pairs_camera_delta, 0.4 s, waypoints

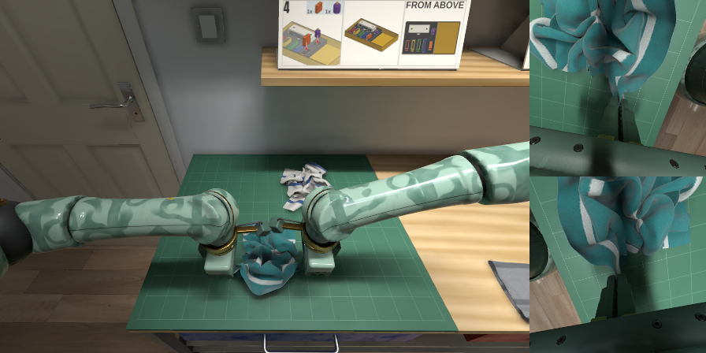R 98 202 523, -5 68 73, 2 -73 68, 2. L -79 206 521, 5 68 73, -2 73 -68, 2. Base. Head 0 43. Camera 1368, 0 -73 -68

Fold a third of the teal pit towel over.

R: position x=+10 y=-65 z=-33 rotation rx=+9.6 ry=-1.0 rz=+0.4 grip=+1 | L: position x=-10 y=-65 z=-33 rotation rx=+9.4 ry=+0.7 rz=-0.7 grip=+1 | base forward=+0 left=+0 turn_left=+0.0 | head pan=+0.3 tilt=+0.8
